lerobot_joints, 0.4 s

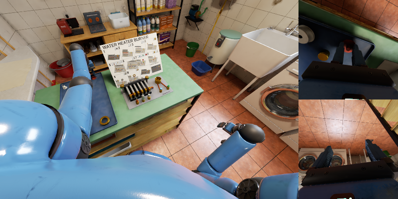R joints 32 -2 139 0 -111 0, 389 -409 854, 37 -23 -90, 53 85 1, 94. L joints 37 65 37 0 -101 -168, 607 616 895, 0 0 -100, 76 -65 0, 26. Torso joints 551. Base. Camera 100 16 1465, 55 13 -82, 23 -97 0
{"right_j1.pos": 32.2, "right_j2.pos": -2.1, "right_j3.pos": 138.6, "right_j4.pos": 0.3, "right_j5.pos": -111.0, "right_j6.pos": 0.3, "right_grip.pos": 100, "left_j1.pos": 37.2, "left_j2.pos": 64.7, "left_j3.pos": 36.6, "left_j4.pos": -0.1, "left_j5.pos": -101.3, "left_j6.pos": -168.0, "left_grip.pos": 27, "t1.pos": 550.7, "forward.pos": 0.0, "left.pos": 0.0, "turn_left.pos": 0.0}

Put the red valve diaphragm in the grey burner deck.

{"right_j1.pos": 32.2, "right_j2.pos": -2.2, "right_j3.pos": 138.6, "right_j4.pos": 0.3, "right_j5.pos": -111.0, "right_j6.pos": 0.3, "right_grip.pos": 100, "left_j1.pos": 37.2, "left_j2.pos": 64.8, "left_j3.pos": 36.4, "left_j4.pos": -0.1, "left_j5.pos": -101.3, "left_j6.pos": -168.0, "left_grip.pos": 0, "t1.pos": 550.7, "forward.pos": 0.1, "left.pos": 0.0, "turn_left.pos": 0.0}
